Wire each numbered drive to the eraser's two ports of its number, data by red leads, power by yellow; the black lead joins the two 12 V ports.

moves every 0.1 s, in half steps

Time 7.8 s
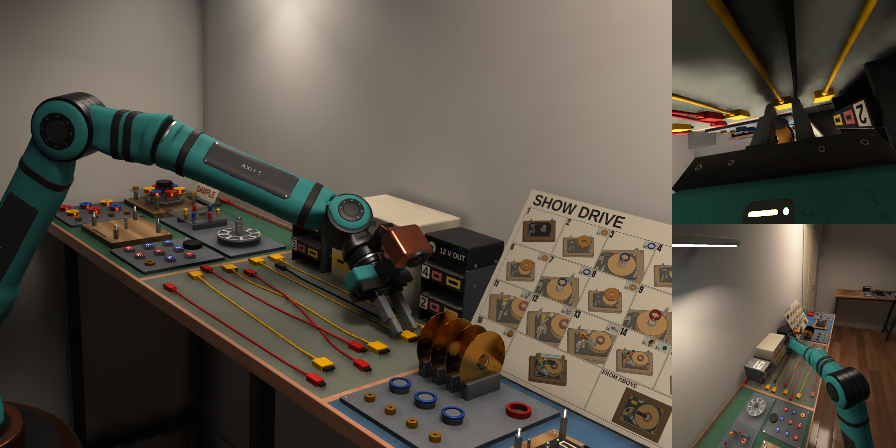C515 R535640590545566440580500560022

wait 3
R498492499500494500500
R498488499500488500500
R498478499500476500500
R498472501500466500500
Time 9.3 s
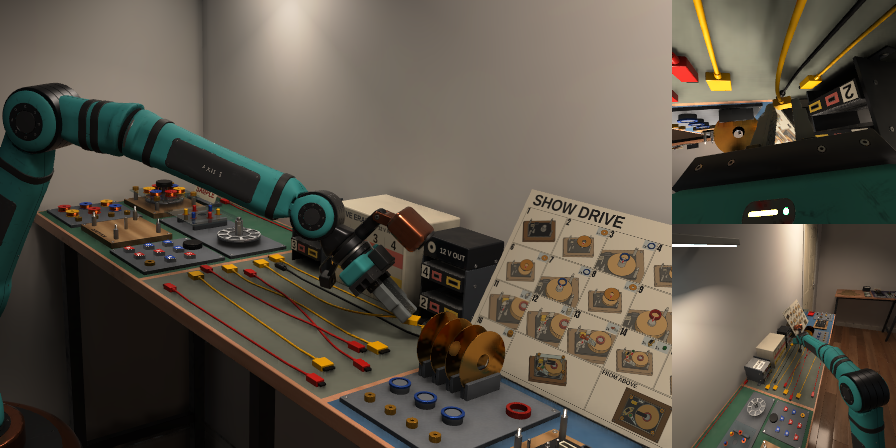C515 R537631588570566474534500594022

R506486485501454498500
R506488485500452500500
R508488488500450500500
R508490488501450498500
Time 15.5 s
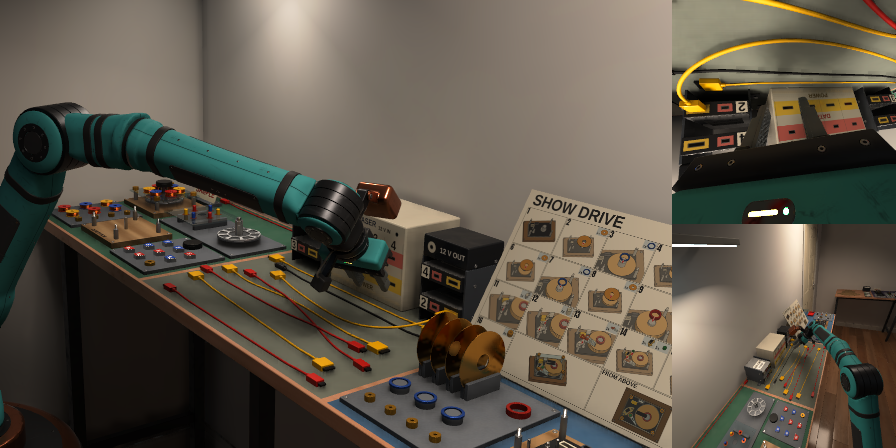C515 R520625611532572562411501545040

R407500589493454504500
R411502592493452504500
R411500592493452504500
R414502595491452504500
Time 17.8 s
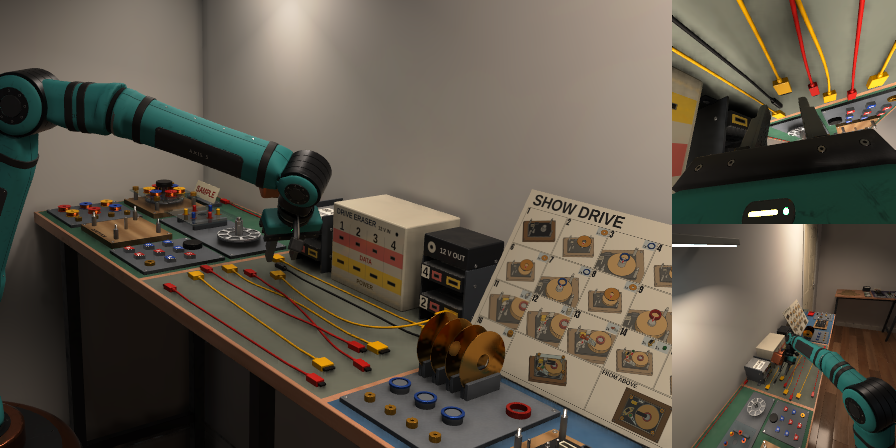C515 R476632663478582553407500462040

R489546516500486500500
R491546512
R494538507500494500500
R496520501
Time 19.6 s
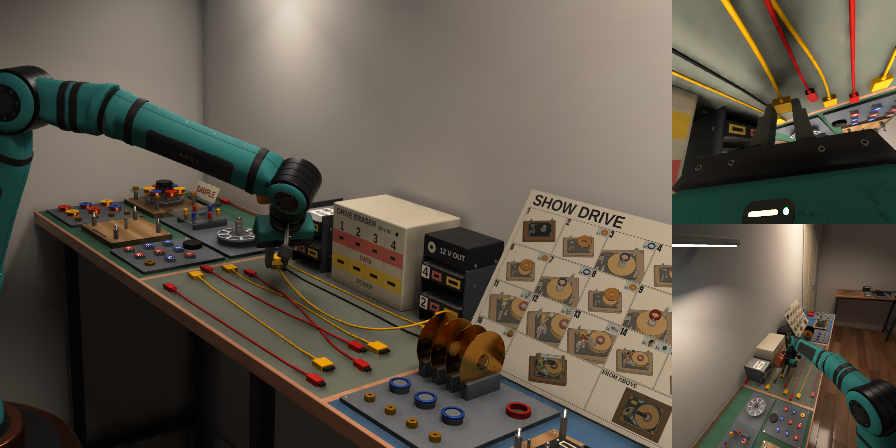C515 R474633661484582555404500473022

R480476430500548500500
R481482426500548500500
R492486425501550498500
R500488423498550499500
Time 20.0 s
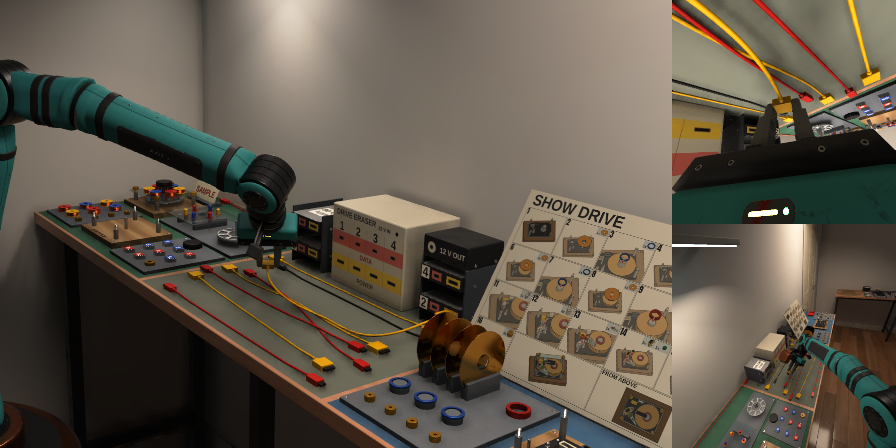C515 R471630649500582558400500500022

R517488430498550499500
R532490438498548499500
R549490451501548498500
R561490465501548498500
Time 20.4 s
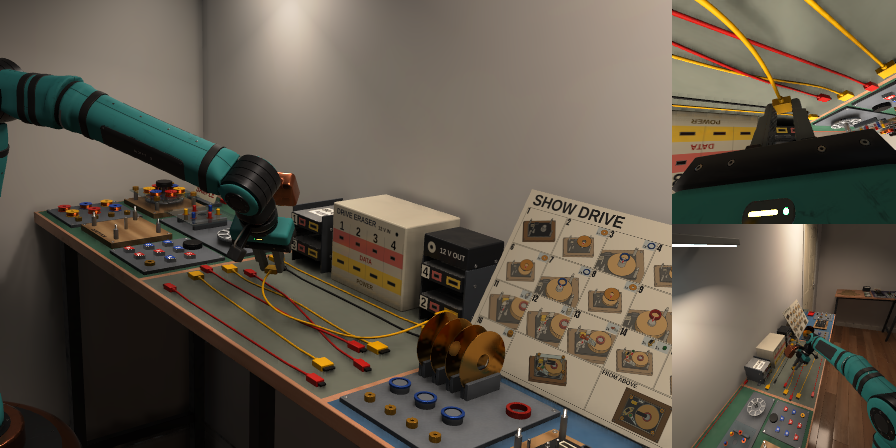C515 R476629638515582555404500528022

R570490478501550498500
R574490487500550500500
R576492496501550498500
R578492503499548498500
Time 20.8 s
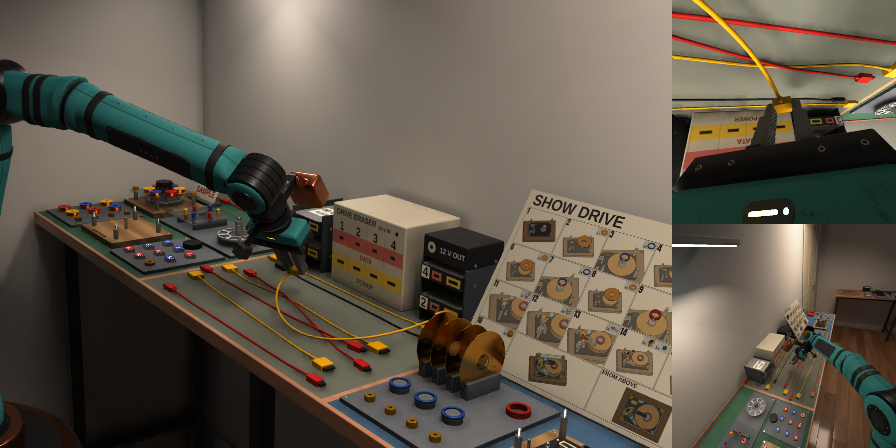C515 R488628635530582549415499553022

R578494509499546498500
R576498517499544498500
R572504524501540498500
R566510533501534498500
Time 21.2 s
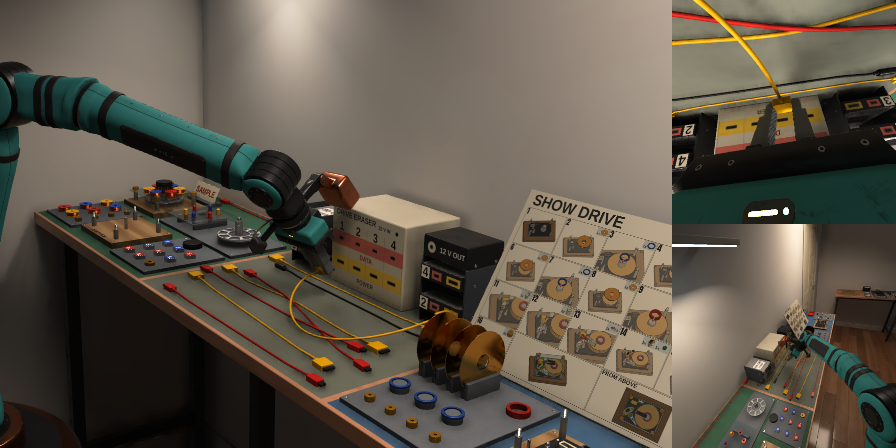C515 R501628637542582539432500573022

R555508534500522500500
R543506531500514500500
R526500520
R509498511
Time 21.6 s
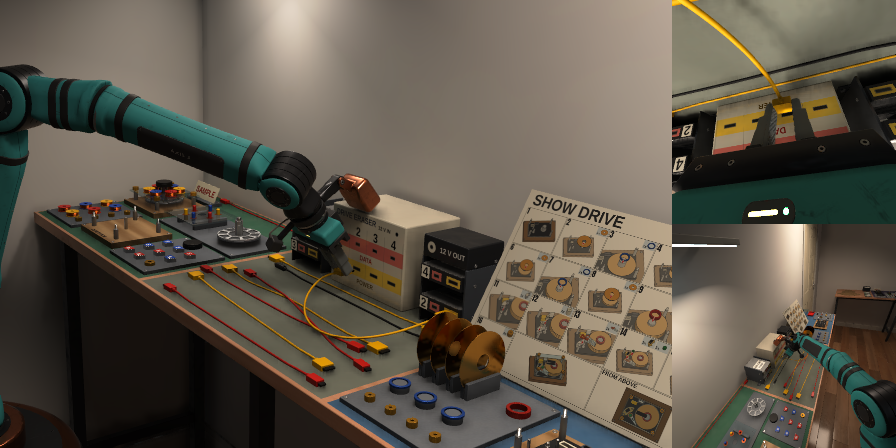C515 R509630642546582535440499580022

hold
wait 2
R498498499
hold
hold
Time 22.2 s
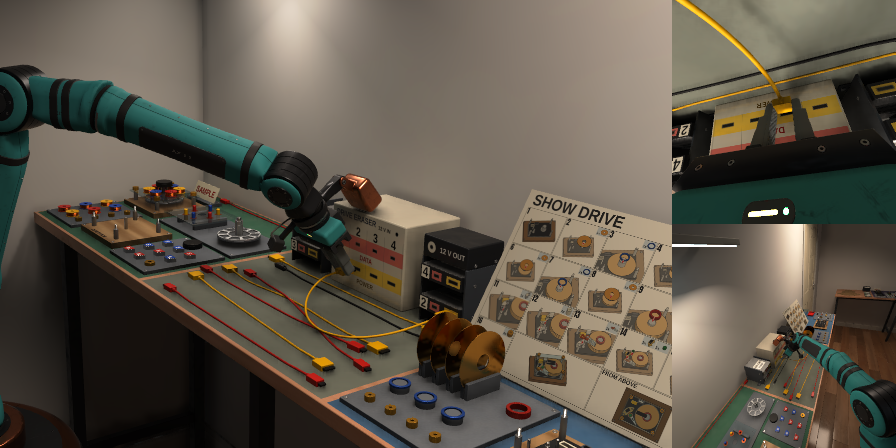C515 R509630642546582535440500580022

R501496502
R505498505
R509498507
R510498509
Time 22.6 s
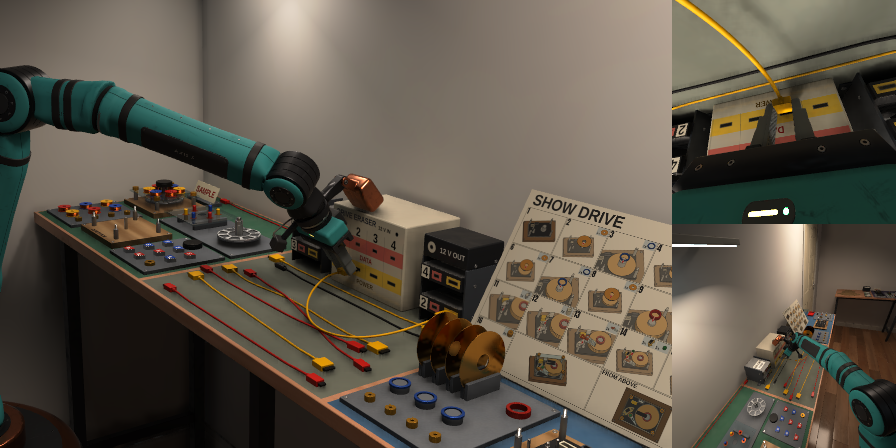C515 R511630643546582535440500580022

R512496509
R513496512
R515498512
R519500515
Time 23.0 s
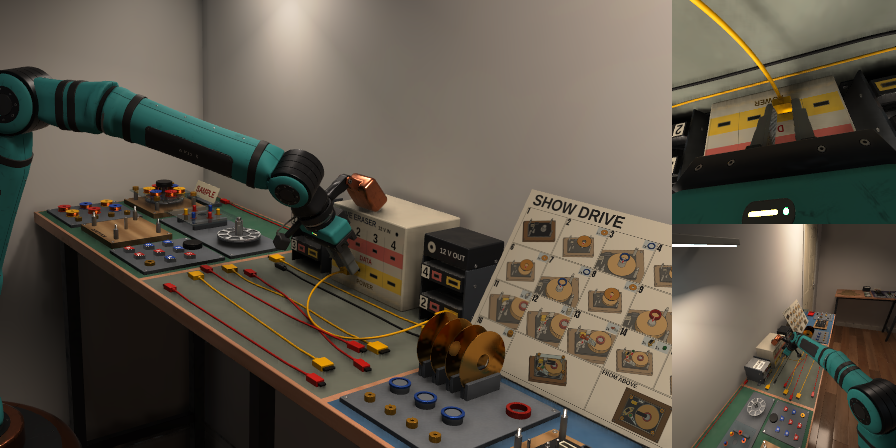C515 R512630644544583534440499580022

R522500517
R522500517502500494500
hold
R515500512
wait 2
R505500505
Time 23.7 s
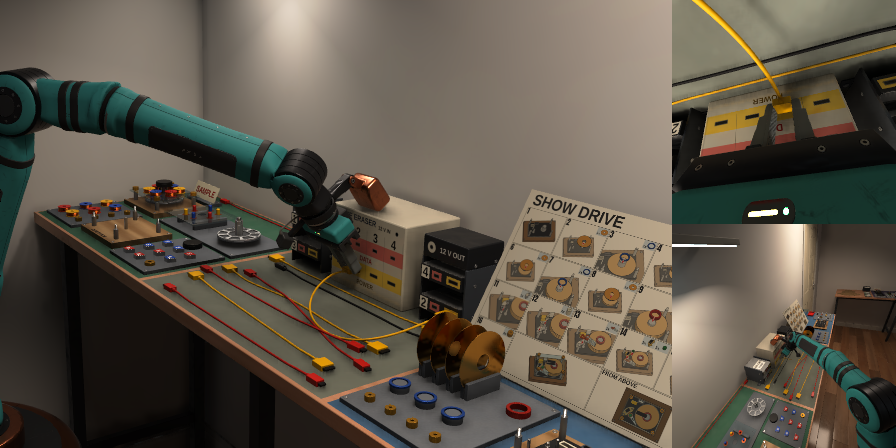C515 R513630645544583534440499580022

R498500499
R497500497
R496500499501500496511
R498500501
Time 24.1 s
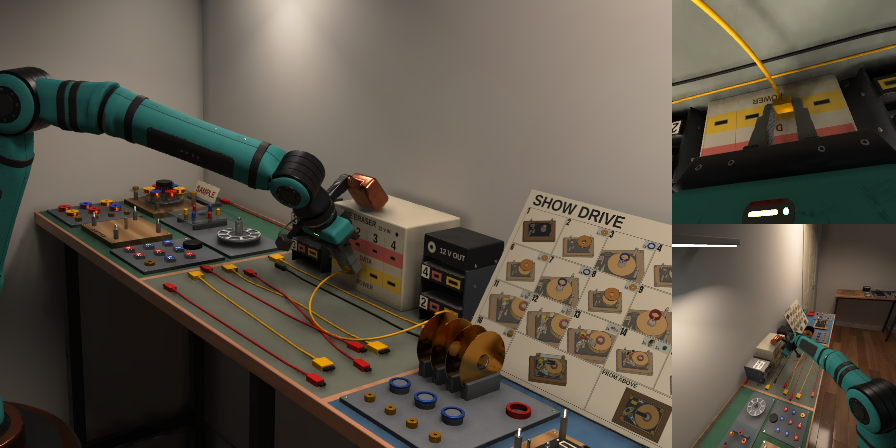C515 R513630645546582534440500580033

hold
hold
R498496499500500500500
R498496499
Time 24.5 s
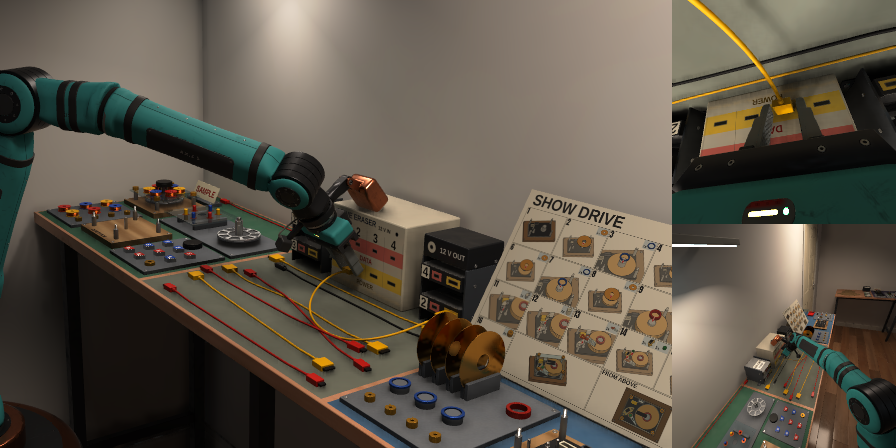C515 R513630645546582534440500580033

hold
hold
R488482491500504500500
R481468480501508498497
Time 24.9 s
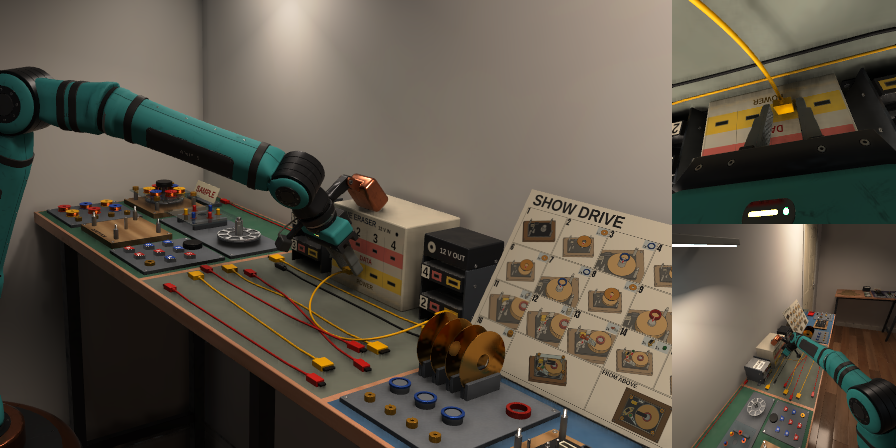C515 R512630644546582534441500581032

R472454459503520497500
R471452440504530495500
R477464425504540495500
R485478419502546494500
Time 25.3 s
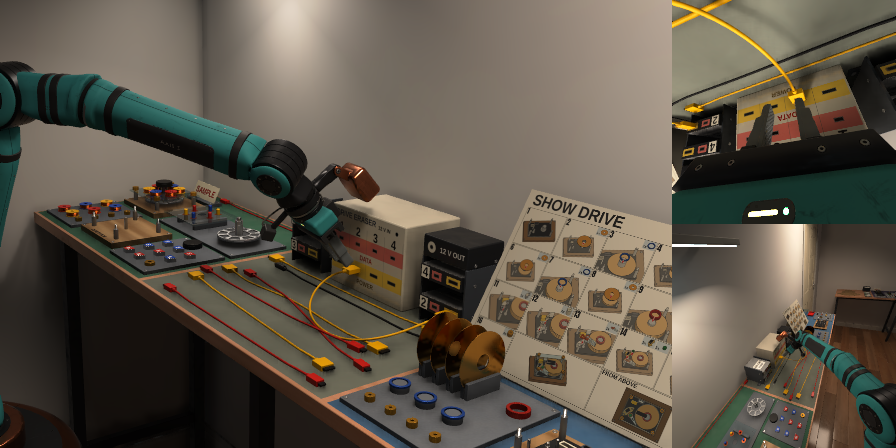C515 R508623635553580527455500589030

R494494417502548494500
R496500418502548492500
R498500418502548492500
R498502418500548492500
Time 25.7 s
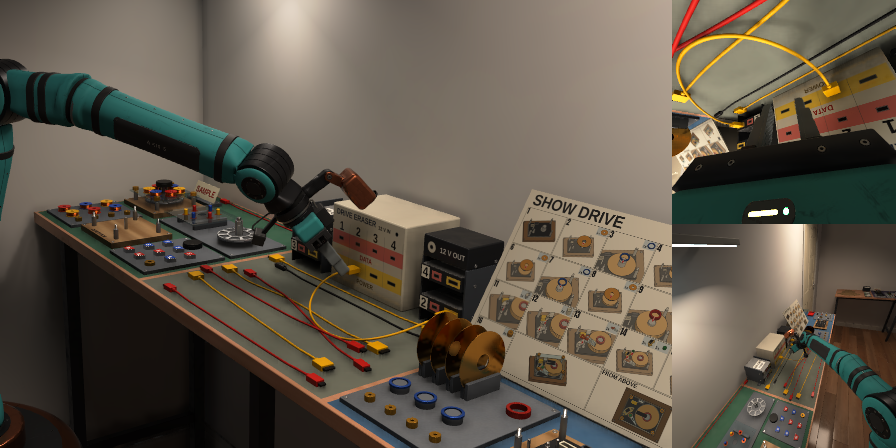C515 R508623622562578513481499598030

R499502419500548494500
R499502419500548494500
R501500419498548493500
R502502418498550491500
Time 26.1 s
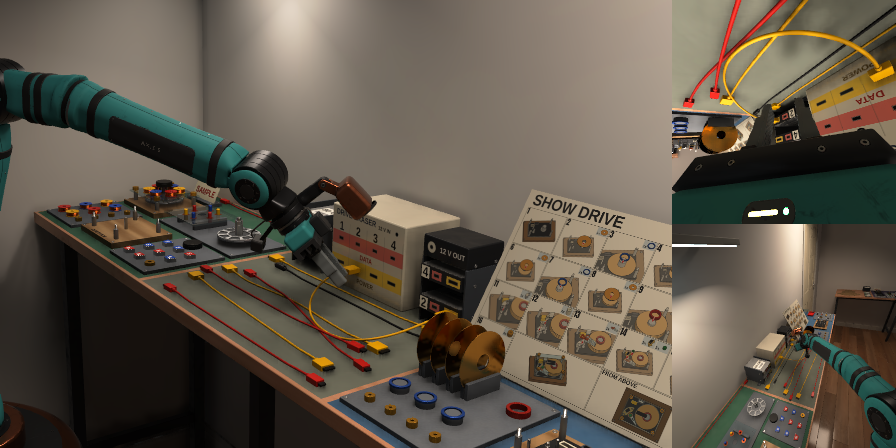C515 R508624608565575495508500600030

R504502418498550493500
R504502418498550493500
R506502419498548493500
R506502419496548493500
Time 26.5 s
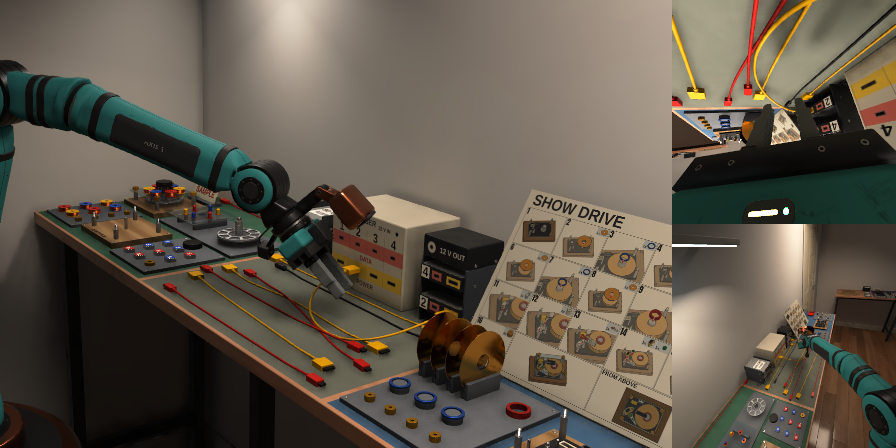C515 R509625595564573476535499594030

R508502419496548493500
R508502419495550495500
R510502420495550495500
R512502418495550495500
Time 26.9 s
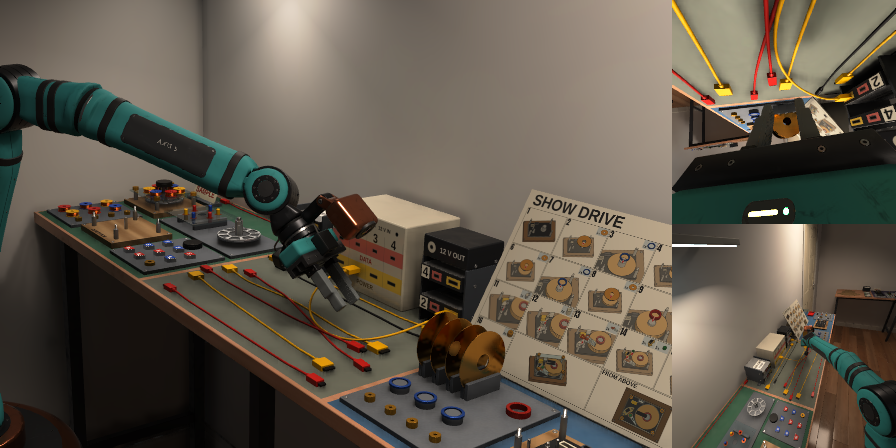C515 R510626582557570458559499580030

R513502421493548494500
R513502421493548494500
R510508424493544496500
R509510430495542496500
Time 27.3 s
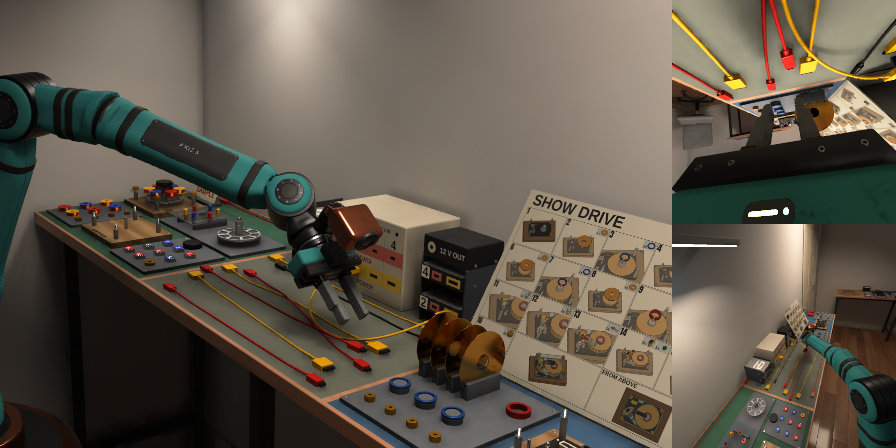C515 R513627569546567442578499562030

R506514441494534498500
R503514453496526499500
R500510471
hold
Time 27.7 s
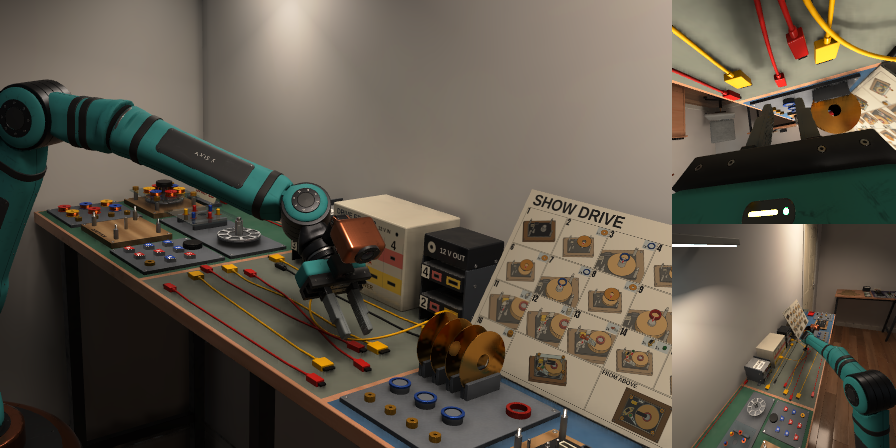C515 R513630562538566435586500551030

R497498495498502499500
hold
hold
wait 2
R501508498
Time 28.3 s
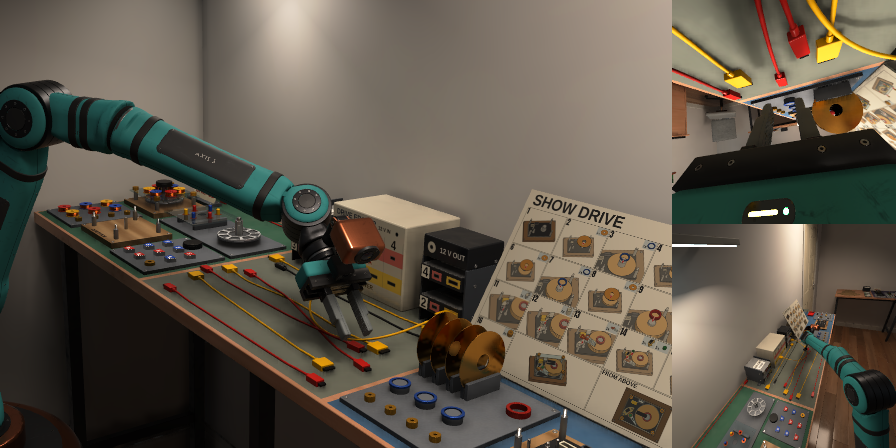C515 R513630561538565435586500550030

R504522493
R507538489
R508548488
R505544491
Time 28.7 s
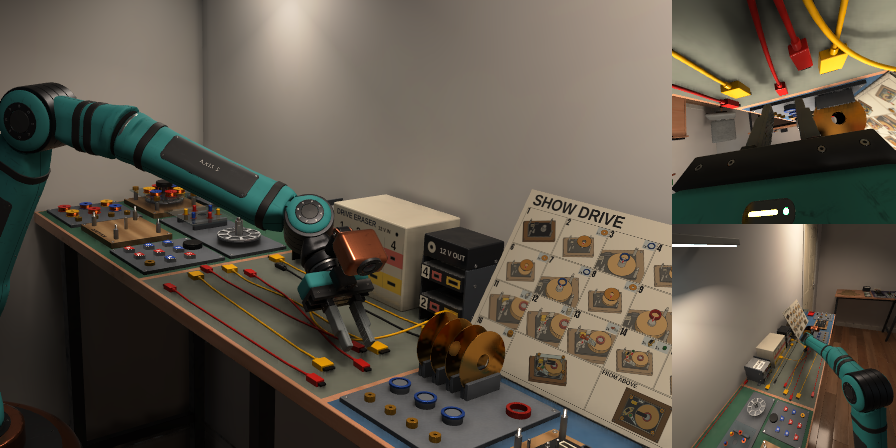C515 R515635560538565435586500550030

R502536494
R499522498
hold
hold
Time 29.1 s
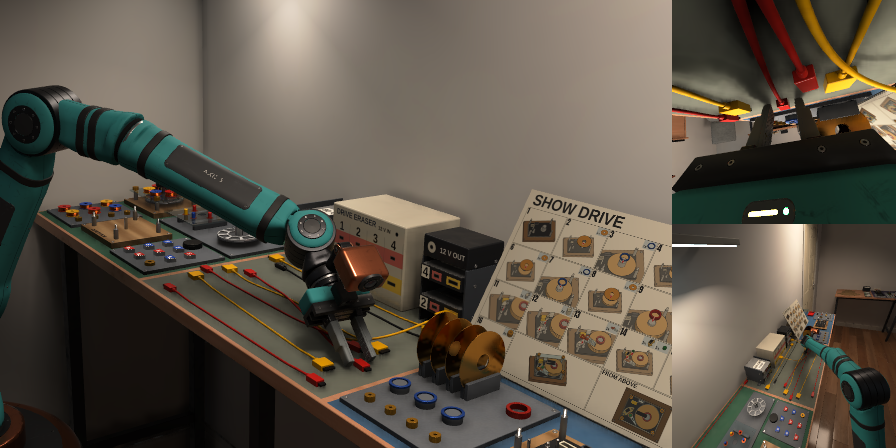C515 R515640559538565435586500550030

R498498499500502500470
hold
hold
hold
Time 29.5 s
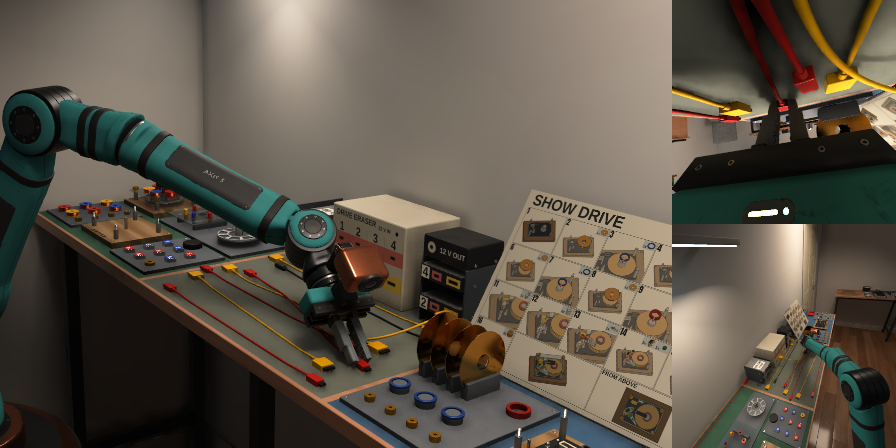C515 R515640559537565434587500550013

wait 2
R498488499500492500500
R498476499500486500500
R501462504500474500500
R504454509501464498500
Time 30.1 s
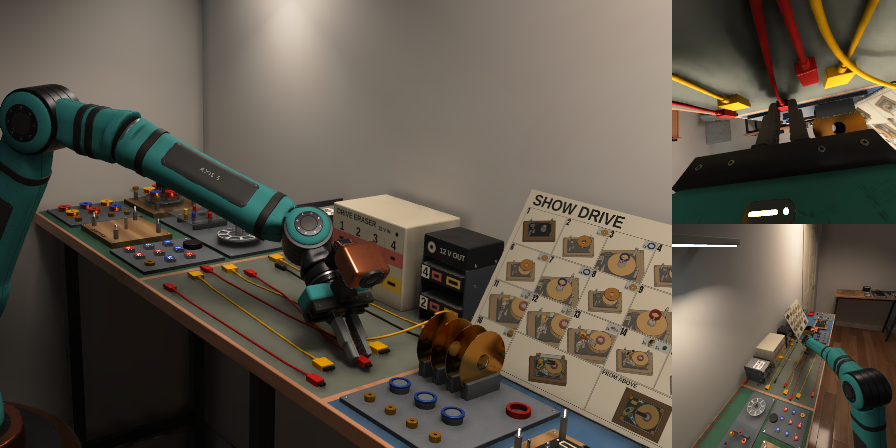C515 R515638559541566437583501555013

R508456517501456498500
R511460522501452498500
R516466531501450498500
R520474534501450498500
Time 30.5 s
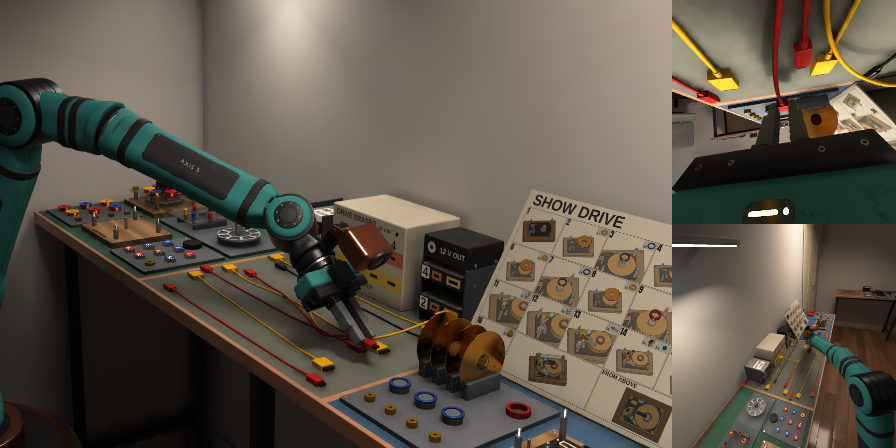C515 R517632563556566450567500575013

R519478536501450498500
R519478538501450498500
R519480538500450500500
R520480539500450500500
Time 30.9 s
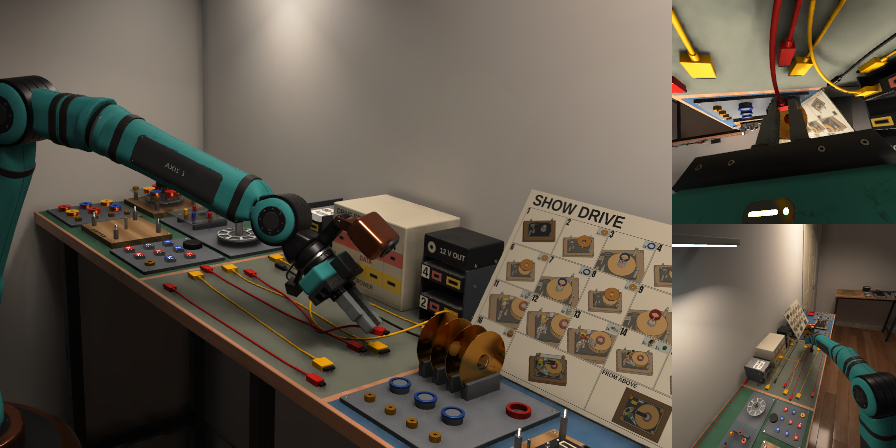C515 R521629569568566467543500590013

R520482539500448500500
R522484541501448498500
R520488541501448498500
R521490543501450498500
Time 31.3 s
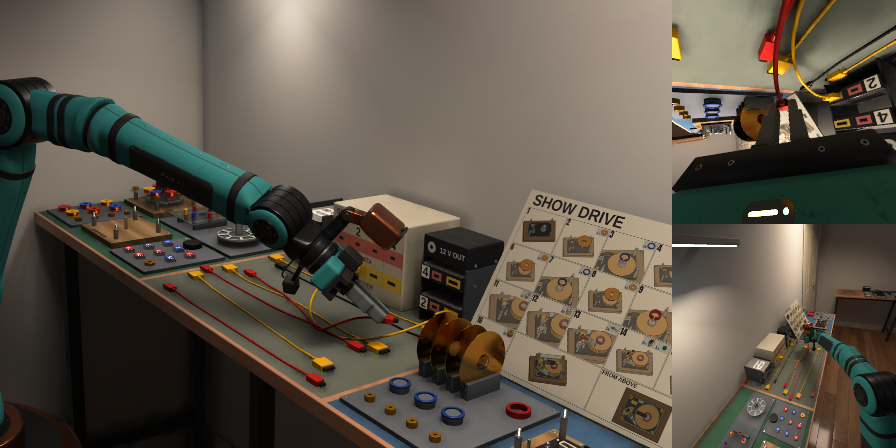C515 R525627575574566488516500599013

R520492541501450498500
R519494543500450500500
R519498543500448500500
R519498543500448500500
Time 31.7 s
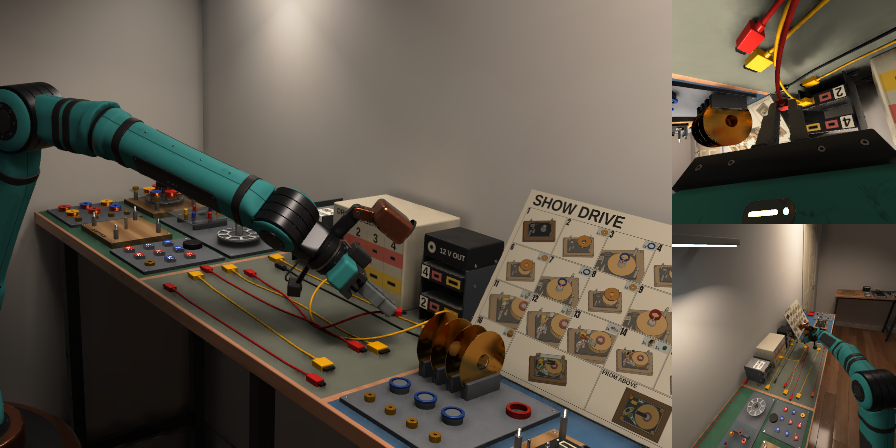C515 R529626582575566509488501599013

R519498543502448499500
R520500541502450499500
R522504539502454501500
R527510538500456500500
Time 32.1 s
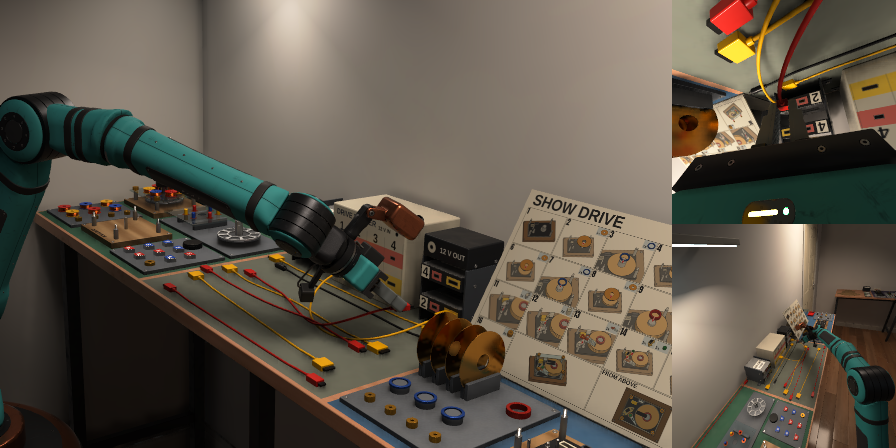C515 R532627589570565530461500592013

R533518540500460500500
R539524540500466500500
R537522537500476500500
R535514530502484501500
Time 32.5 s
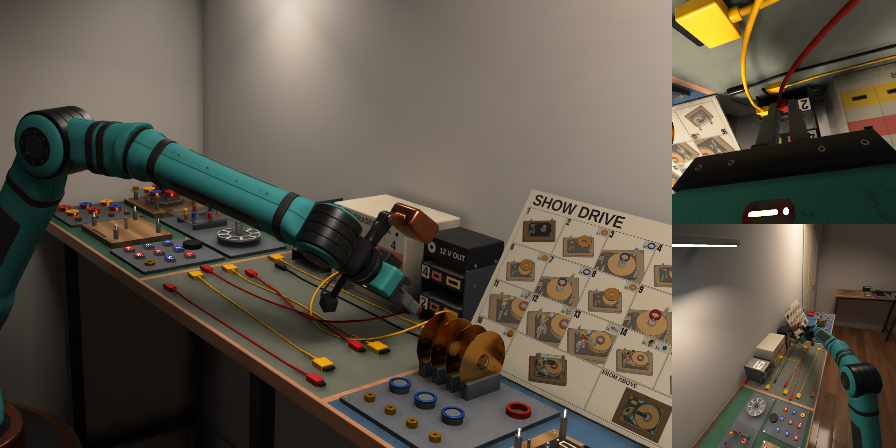C515 R539631595562566543443500582013

R521504520
hold
hold
hold
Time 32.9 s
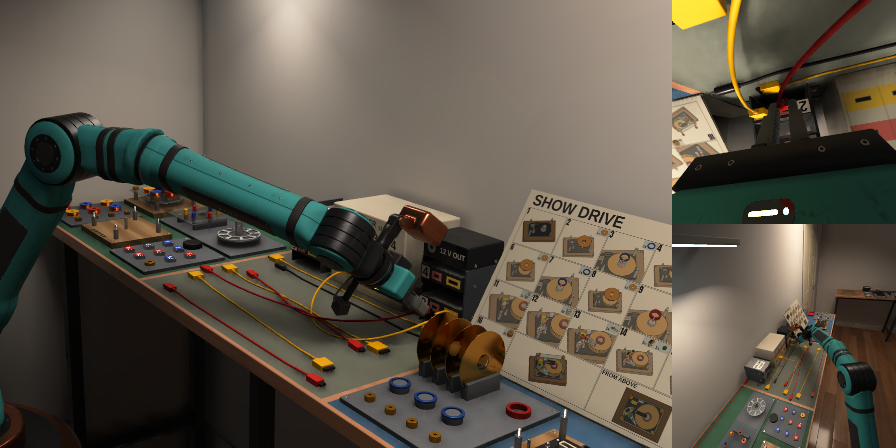C515 R542632598560565546440500580013

hold
R502496501
R505496504
R509496507
R510498509
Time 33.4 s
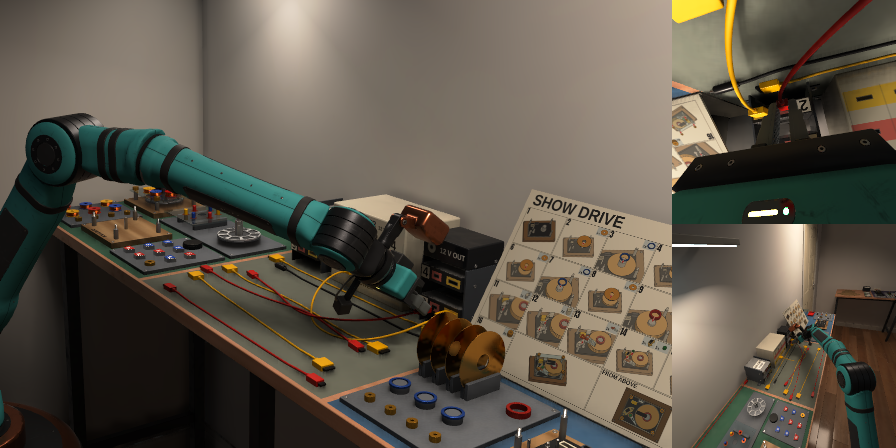C515 R543632598560565546440500580013

R512498509
R513498512
R515500512
R519500515499500498500
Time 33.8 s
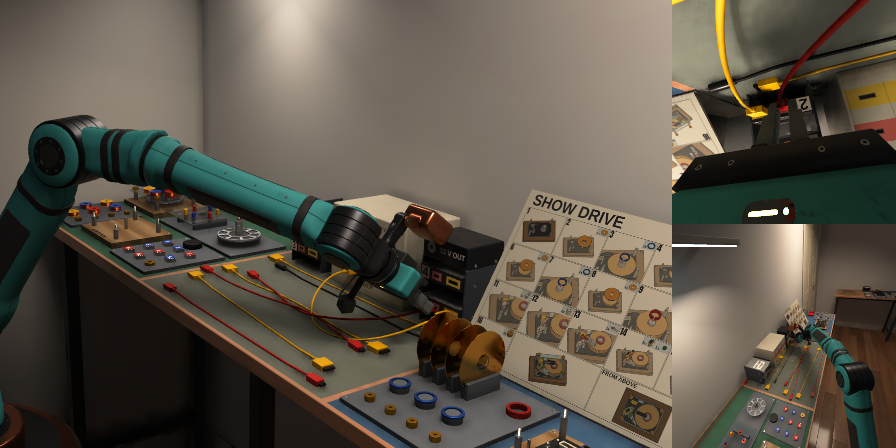C515 R544632599560566546440499580013

R520500516
R520502516
hold
hold
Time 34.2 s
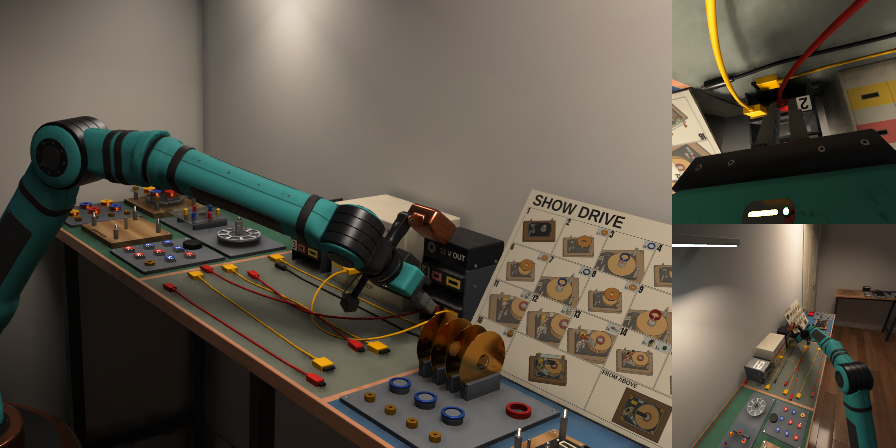C515 R545632600560566545440500580013

R505502504
R497502497
R495502496
R496502499501502498511
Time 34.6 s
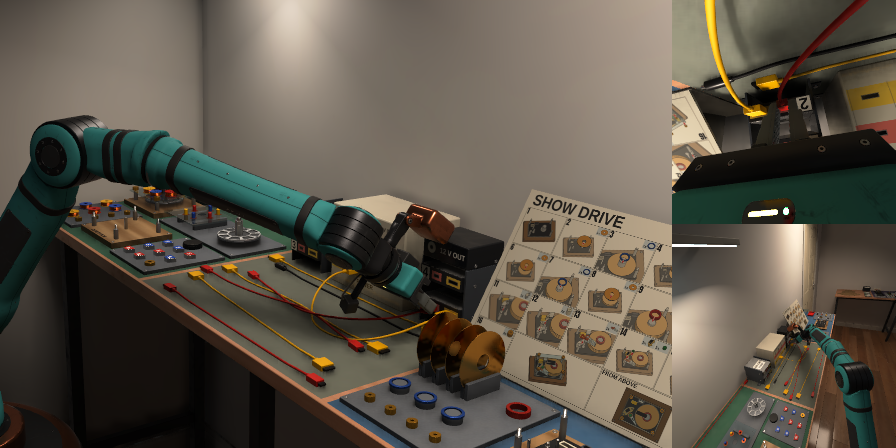C515 R545632600561565545440501580013

hold
R499500502
R496494499500500500500
hold
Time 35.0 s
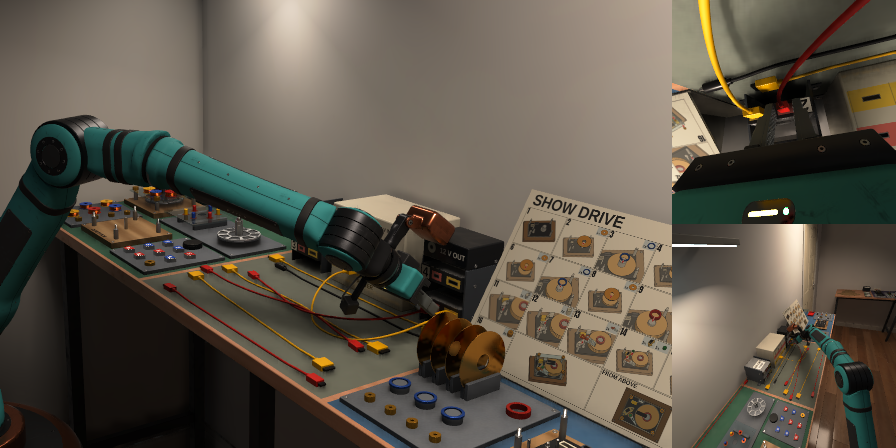C515 R545632601561565545440500580024

hold
R498496499
hold
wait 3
R485484494500498500500
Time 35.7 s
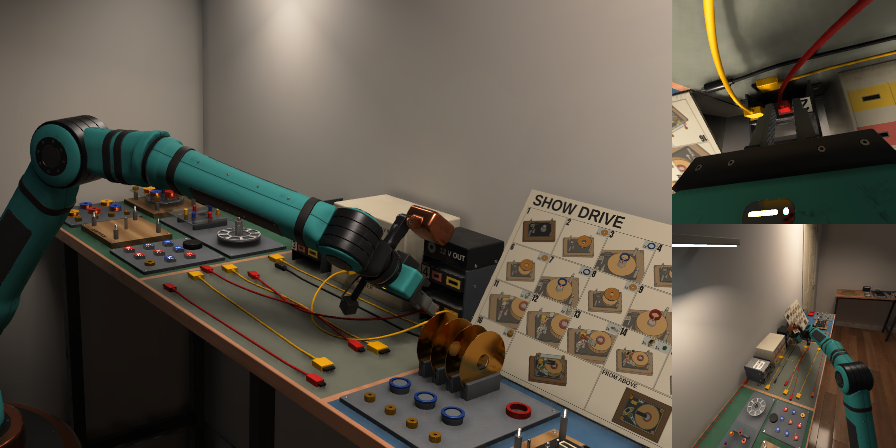C515 R545632600561565545440500580024

R470474488499494502507
R442460492497484503500
R420456505494474507500
R406462526491464510500
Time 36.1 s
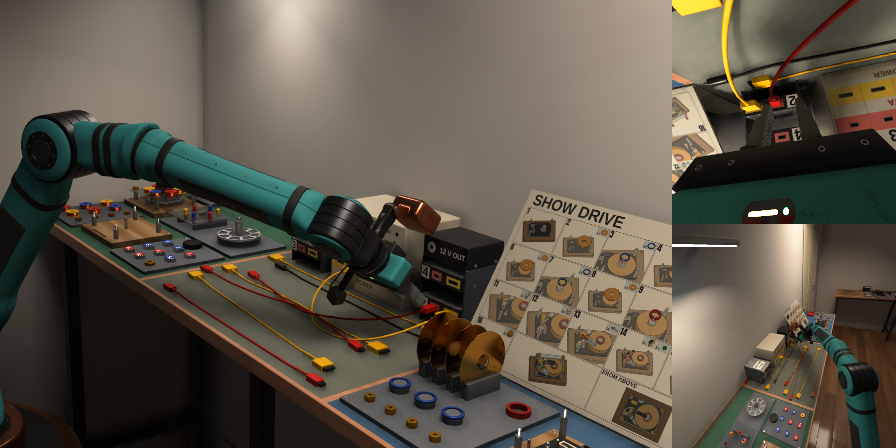C515 R537627600555568549433500574031

R402472541489458511500
R402486554487456511500
R404490561487456511500
R405492565487456509500
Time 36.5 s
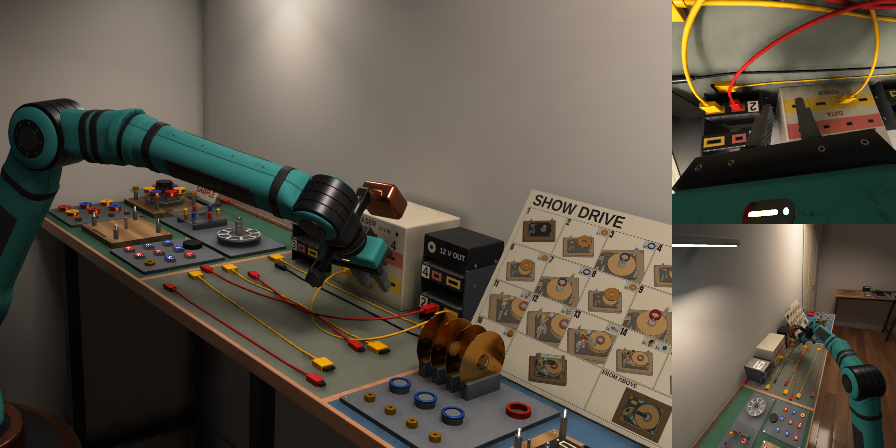C515 R521624609538574555417501556031

R407494568487456509500
R409494568485454508500
R409496568485454508500
R411496569484454506500
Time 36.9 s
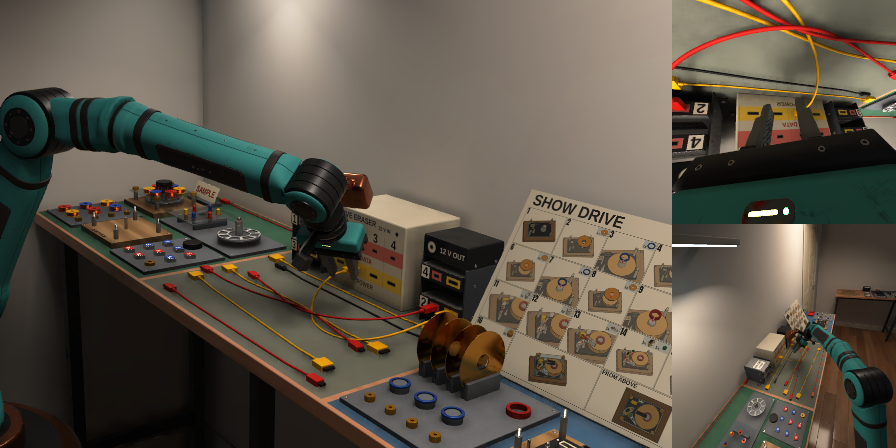C515 R507624620521580556406501534031

R412500571484454506500
R413500574484454504500
R413502574484456504500
R415504574485456502500
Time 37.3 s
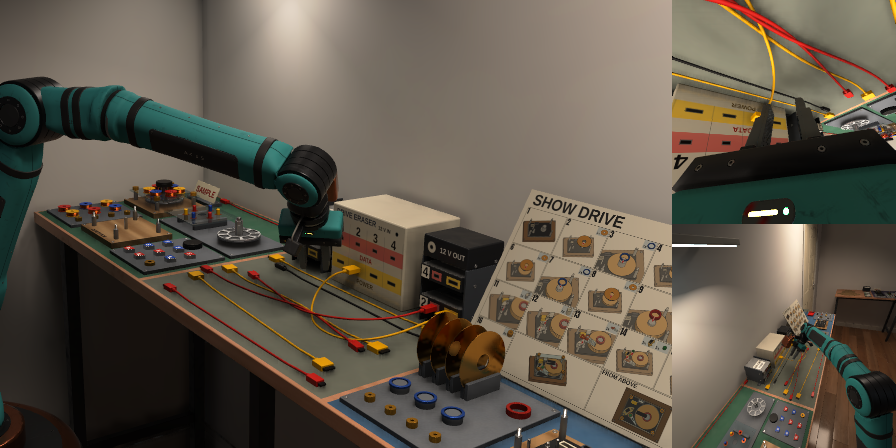C515 R493625632505585552400501509031

R415504574483456502500
R419506575483456502500
R421506578484456500500
R421510576484456498500
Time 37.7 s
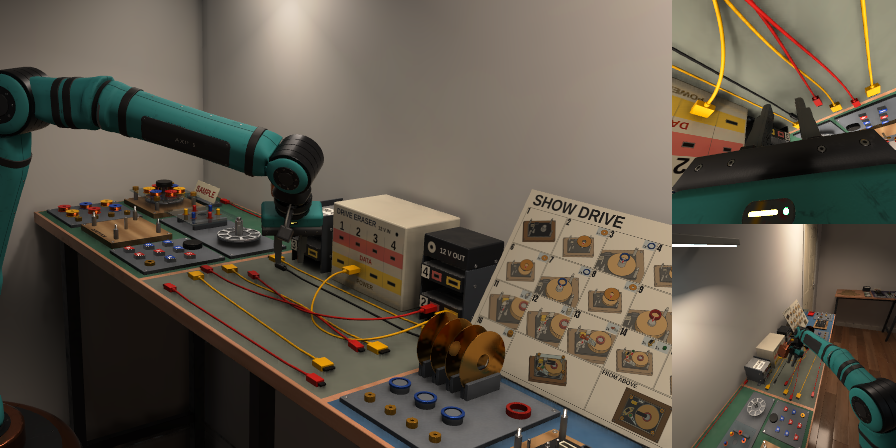C515 R480626645493590543401501483031

R423510576487456496500
R426512573487458496500
R432516566488462497500
R441518554490470497500
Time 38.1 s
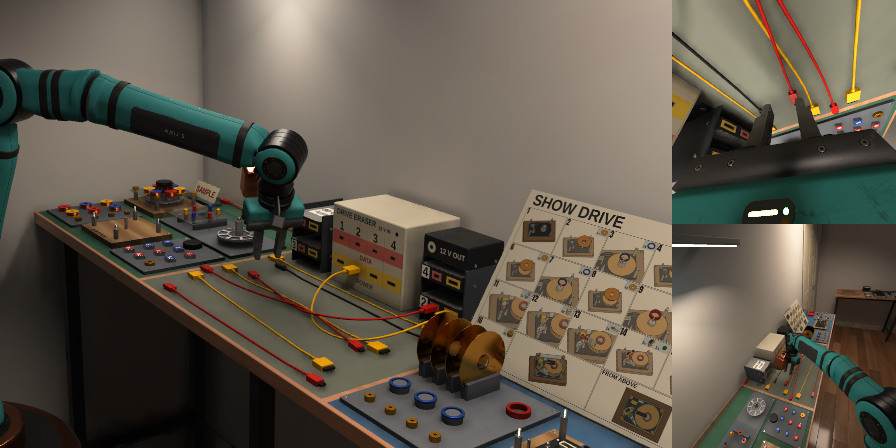C515 R469629657486593534408500461031

R454518539492480498500
R473510524496488499500
R485504510
hold
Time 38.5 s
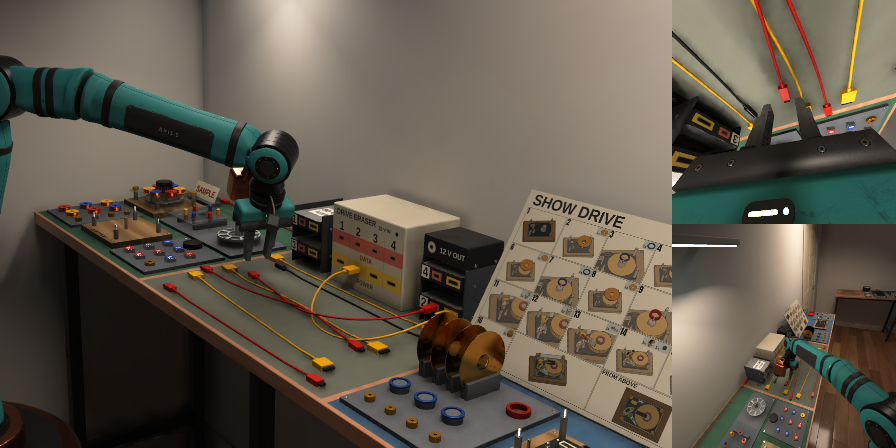C515 R465631661484594530411500454031

hold
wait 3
R495508505500500500490
R493520509
R490538514
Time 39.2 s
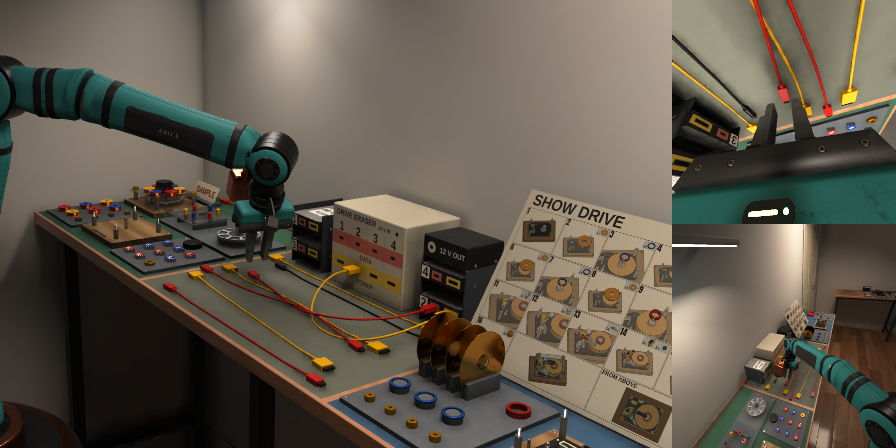C515 R464632661484594530411500454021

R490546514
R491544512
R494536507
R497522503
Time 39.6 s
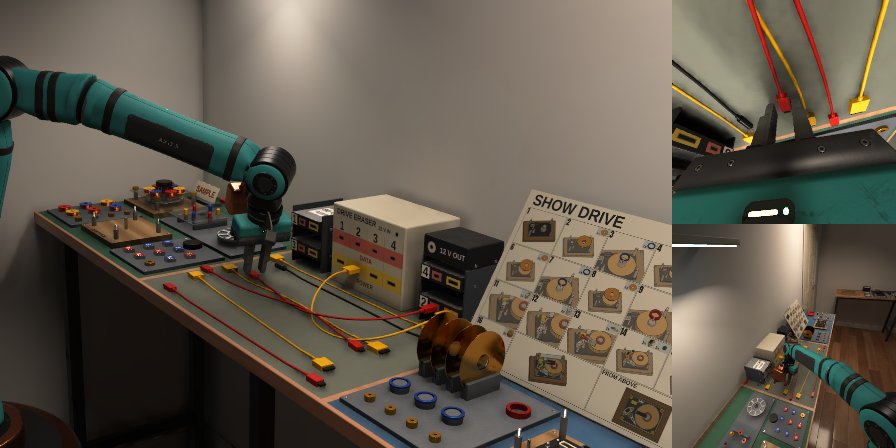C515 R463640663484594530411500454021

R498510499
hold
R496496499501500498479
hold
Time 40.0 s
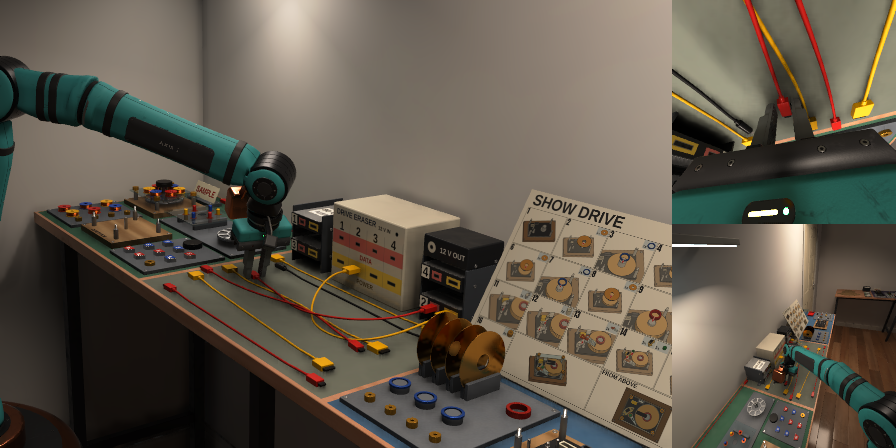C515 R463641663484594530411500454017

hold
hold
R498498499
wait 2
R499482498500506500500
R499466496500514500500
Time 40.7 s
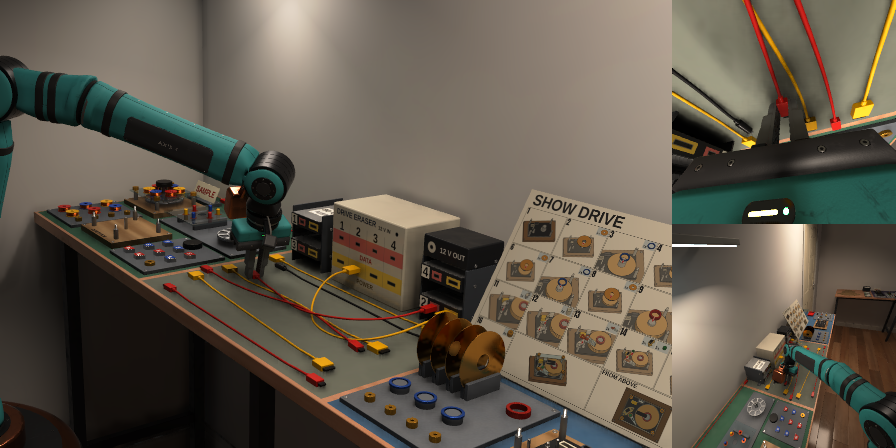C515 R463641663485594531411500455013

R498448483500526500500
R500442469500536500500
R501446451500542500500
R505454437500546500500
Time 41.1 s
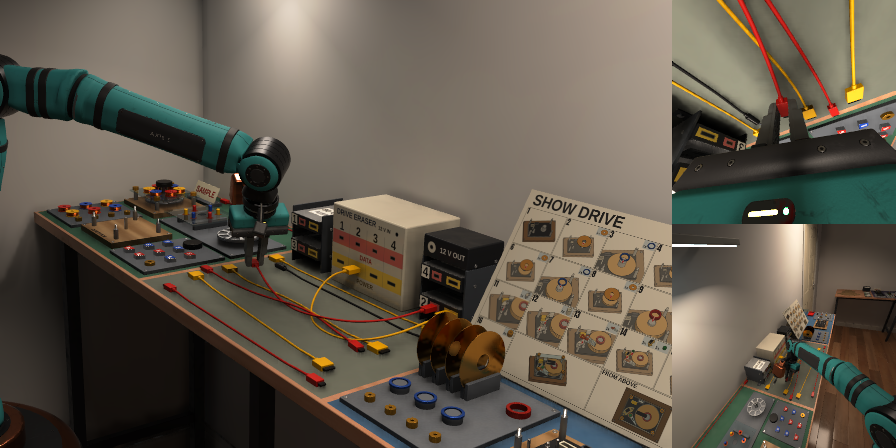C515 R463633659490594533404500471013

R511462430500548500500
R518466428500550500500
R529468433501550498500
R538468438501550498500
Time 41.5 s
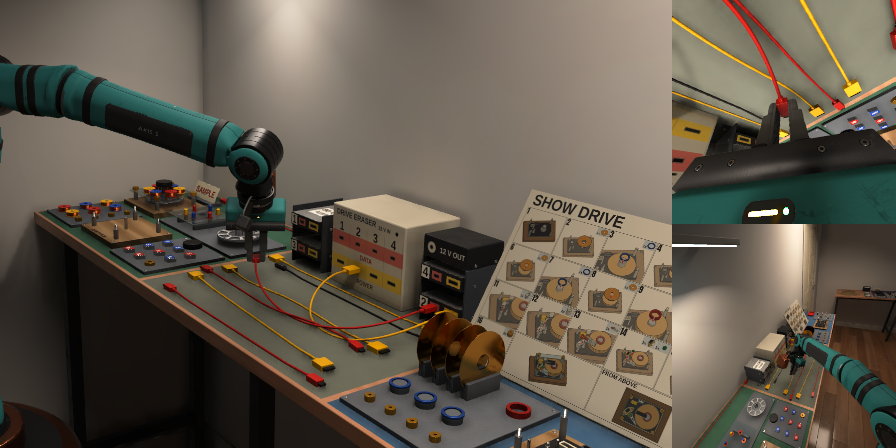C515 R466627648499594535400500499013

R548468447499550498500
R556470455498550499500
R564470464498550499500
R568470471500550500500
